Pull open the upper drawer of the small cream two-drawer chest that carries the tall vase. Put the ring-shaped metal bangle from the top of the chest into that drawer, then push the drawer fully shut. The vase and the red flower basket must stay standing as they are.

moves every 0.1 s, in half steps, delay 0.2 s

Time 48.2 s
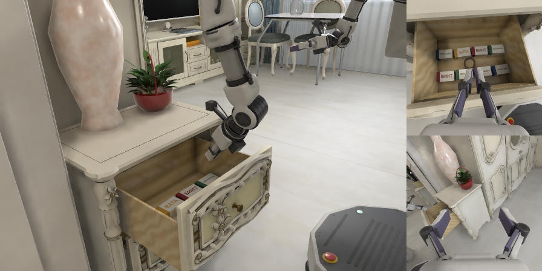C524 R600561615402514486491528595096e673480603 L507607456458576550576498565000e508489424

L576512438511490511500
L565536450512492507500
L550560461514494503500
L535582476512498501500
L525596485510500499500
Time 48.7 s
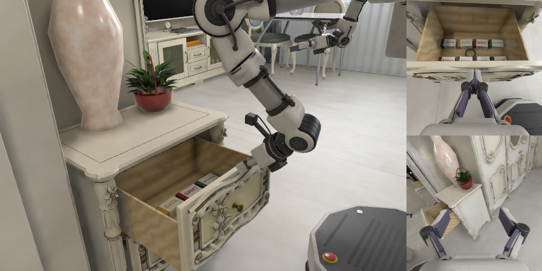C524 R600561615402514486491528595096e673480603 L525611441447567553569498572000e509508417

L518604493510500497500
L516606495510502495500
L514594495508502494500
L510574497504500496500
L498548506502500498500
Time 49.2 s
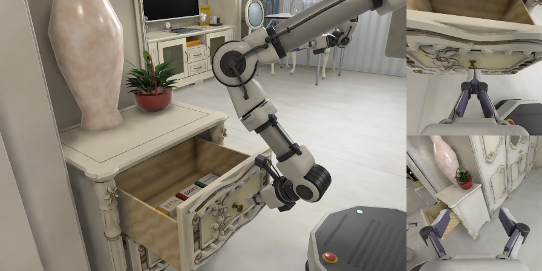C524 R600561615402514486491528595096e673480603 L531636439449562560570488571000e519537430

L483530517502500498500
L468514526
L462504532
L449498543
L437498556
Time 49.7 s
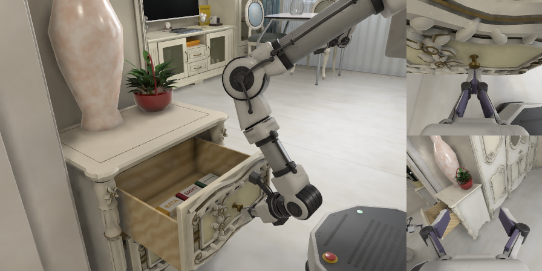C524 R600561615402514486491528595096e673480603 L527646442450561562570485570000e525546434

L428498564
L426498564500500502500
L424496566
L426496564
L428496564502500502500
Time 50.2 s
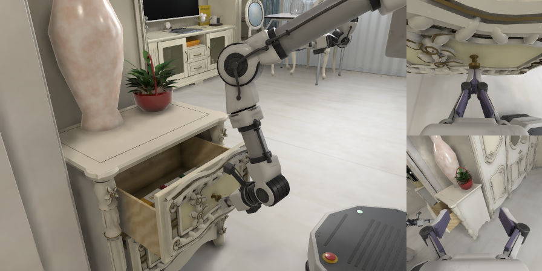C524 R600561615402514486491528595096e673480603 L511647457450561562570486570000e522540440

L426496564
L426498564
L430498560
L443496553
L456496540
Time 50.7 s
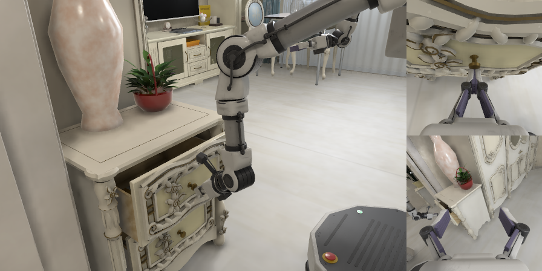C524 R600561615402514486491528595096e673480603 L492647473450560563570485570000e522536447

L468496526
L477498521502498502500
L481498517
L483498515
L489498509
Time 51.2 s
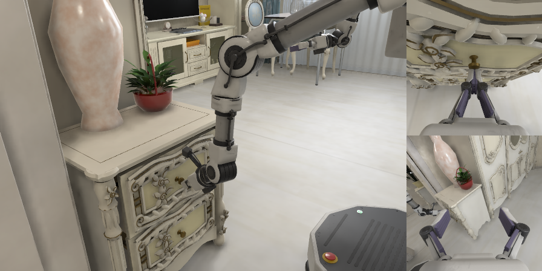C524 R600561615402514486491528595096e673480603 L482646482449559563570485570000e524537449

hold
hold
L508490492500500500540
L521482479500500500540
L542474460500500500540
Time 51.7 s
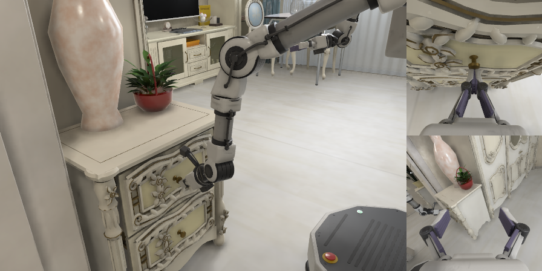C524 R600561615402514486491528595096e673480603 L481646483449559562570486570000e524537450

L557466447500500500540
L563462444500500500540
L561464443502500500540
L549472457502502500533
L534480470
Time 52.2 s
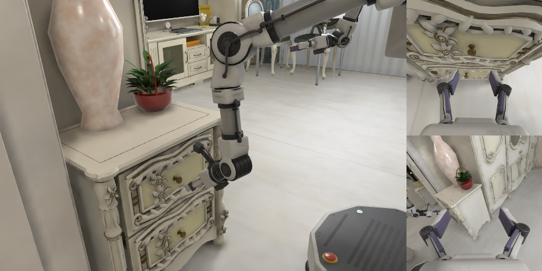C524 R600561615402513486491528595096e673480603 L493638472449560562569486571075e519529448

L519490483
hold
hold
hold
hold
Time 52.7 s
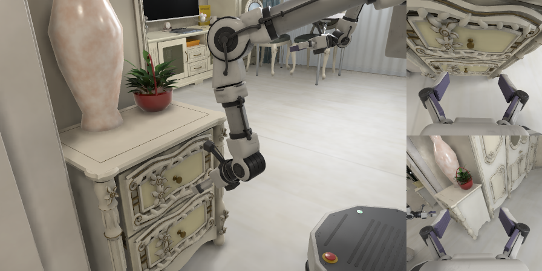C524 R600561615402514486491528595096e673480603 L499635467449559563570486570096e517526444

hold
hold
hold
hold
hold
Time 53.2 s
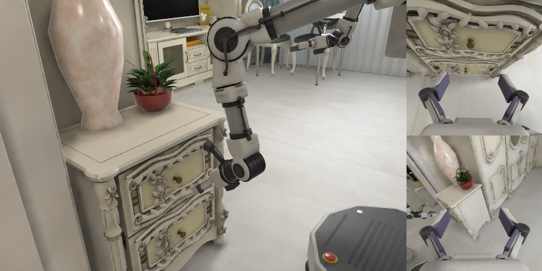C524 R600561615402514486491528595096e673480603 L499635467449559563570486570096e517526444

hold
hold
hold
hold
hold
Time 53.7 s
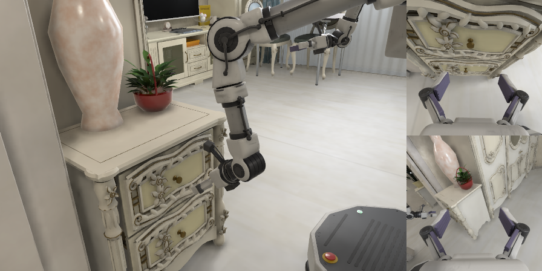C524 R600561615402514486491528595096e673480603 L499635467449559563570486570096e517526444

done
